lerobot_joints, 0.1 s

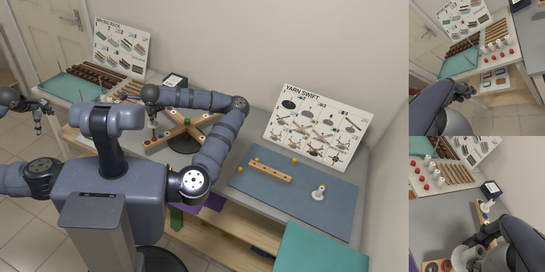R joints 107 29 -80 122 75 -97 88, 449 -41 239, 0 1 -100, 100 4 0, 13, tips 14 33 124, 23 62 125, 6 60 125, -10 43 56, -22 42 51. L joints 80 98 -49 132 90 -82 37, 380 372 242, 0 0 -100, -100 0 0, 96, tips 15 12 123, 21 -106 124, 4 -106 125, -13 -107 122, -28 -104 102. Torso joints 617. Base. Camera -444 -218 1009, 72 -4 -69, 1 -100 7
{"right_j1.pos": 106.8, "right_j2.pos": 29.1, "right_j3.pos": -79.9, "right_j4.pos": 121.5, "right_j5.pos": 74.9, "right_j6.pos": -97.5, "right_j7.pos": 88.2, "right_grip.pos": 13, "right_thumb_x.pos": 14.3, "right_thumb_y.pos": 32.9, "right_thumb_z.pos": 124.2, "right_index_x.pos": 23.5, "right_index_y.pos": 61.7, "right_index_z.pos": 125.2, "right_middle_x.pos": 5.9, "right_middle_y.pos": 59.8, "right_middle_z.pos": 125.0, "right_ring_x.pos": -10.0, "right_ring_y.pos": 42.9, "right_ring_z.pos": 55.6, "right_little_x.pos": -22.1, "right_little_y.pos": 42.2, "right_little_z.pos": 50.6, "left_j1.pos": 80.5, "left_j2.pos": 97.6, "left_j3.pos": -49.1, "left_j4.pos": 132.2, "left_j5.pos": 90.5, "left_j6.pos": -82.3, "left_j7.pos": 36.6, "left_grip.pos": 100, "left_thumb_x.pos": 15.1, "left_thumb_y.pos": 12.0, "left_thumb_z.pos": 123.1, "left_index_x.pos": 21.1, "left_index_y.pos": -105.7, "left_index_z.pos": 124.2, "left_middle_x.pos": 4.0, "left_middle_y.pos": -106.2, "left_middle_z.pos": 125.3, "left_ring_x.pos": -12.5, "left_ring_y.pos": -106.9, "left_ring_z.pos": 121.5, "left_little_x.pos": -28.1, "left_little_y.pos": -104.4, "left_little_z.pos": 102.2, "t1.pos": 616.9, "forward.pos": 0.0, "left.pos": 0.0, "turn_left.pos": 0.0}

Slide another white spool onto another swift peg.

{"right_j1.pos": 106.4, "right_j2.pos": 29.2, "right_j3.pos": -80.2, "right_j4.pos": 122.0, "right_j5.pos": 74.4, "right_j6.pos": -97.3, "right_j7.pos": 88.5, "right_grip.pos": 0, "right_thumb_x.pos": 15.8, "right_thumb_y.pos": 49.2, "right_thumb_z.pos": 119.0, "right_index_x.pos": 22.0, "right_index_y.pos": 52.2, "right_index_z.pos": 122.2, "right_middle_x.pos": 5.3, "right_middle_y.pos": 52.4, "right_middle_z.pos": 122.1, "right_ring_x.pos": -10.1, "right_ring_y.pos": 42.7, "right_ring_z.pos": 55.6, "right_little_x.pos": -21.7, "right_little_y.pos": 42.3, "right_little_z.pos": 50.8, "left_j1.pos": 80.4, "left_j2.pos": 97.6, "left_j3.pos": -49.1, "left_j4.pos": 132.1, "left_j5.pos": 90.5, "left_j6.pos": -82.3, "left_j7.pos": 36.6, "left_grip.pos": 100, "left_thumb_x.pos": 15.1, "left_thumb_y.pos": 12.0, "left_thumb_z.pos": 123.1, "left_index_x.pos": 21.1, "left_index_y.pos": -105.7, "left_index_z.pos": 124.2, "left_middle_x.pos": 4.0, "left_middle_y.pos": -106.2, "left_middle_z.pos": 125.3, "left_ring_x.pos": -12.5, "left_ring_y.pos": -106.9, "left_ring_z.pos": 121.5, "left_little_x.pos": -28.1, "left_little_y.pos": -104.4, "left_little_z.pos": 102.2, "t1.pos": 616.9, "forward.pos": 0.0, "left.pos": 0.1, "turn_left.pos": 0.0}
